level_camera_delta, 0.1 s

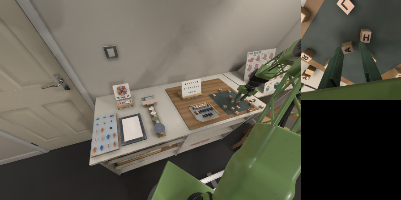R 770 638 605, 0 100 0, -96 0 27, 33. Base. Camera 687, 0 73 69, 100 0 0

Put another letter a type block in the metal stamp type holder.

R510505504501497500500 B500500500
